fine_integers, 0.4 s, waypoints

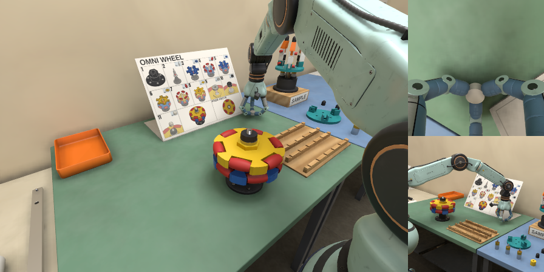R 452 -455 12, 0 0 -100, 99 12 0, 18, tips 0 -18 131, 14 8 131, -14 8 132. Base. Camera 41 247 376, 61 -60 -51, -71 -71 -2
45196,-45516,1160,20829,23479,31,1802,0,-1824,13144,1442,805,13103,-1420,797,13154,0,0,0

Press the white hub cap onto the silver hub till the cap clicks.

42601,-40944,5909,20839,23486,-29,304,0,-664,12438,-118,-95,11973,168,-105,11988,-3,2,0
